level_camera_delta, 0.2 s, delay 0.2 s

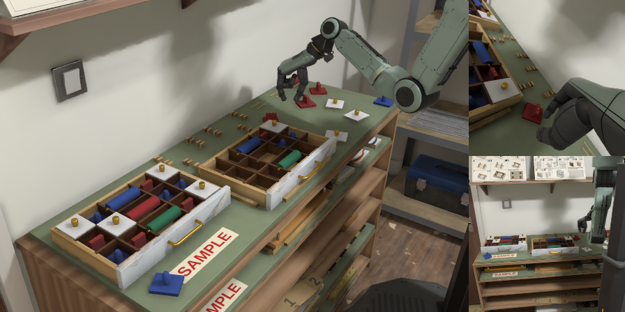R 187 658 1496, -1 100 1, -99 -1 17, 10, tips 19 35 149, 20 77 150, 9 52 85, -13 48 79. Base. Camera 777, 0 51 86, 100 1 0

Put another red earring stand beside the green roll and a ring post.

R542501582500469499501t500500500i500500500m499501504r500500500 B500500500
